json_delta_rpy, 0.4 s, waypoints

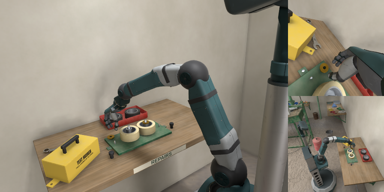R 645 -64 930, 0 0 -100, 99 -13 0, 31, tips 15 23 124, 24 69 125, 6 70 125. Base. Camera -68 630 1434, 55 -76 -34, -82 -56 -7

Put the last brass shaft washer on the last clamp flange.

{"arm": {"position": {"x": 6.8, "y": 4.7, "z": -19.6}, "rotation": {"roll": 0.2, "pitch": -0.3, "yaw": 0.1}, "thumb": {"thumb_x": -0.1, "thumb_y": -0.3, "thumb_z": 0.0}, "index": {"index_x": 0.1, "index_y": 0.0, "index_z": 0.0}, "middle": {"middle_x": 0.0, "middle_y": -0.1, "middle_z": 0.0}}}
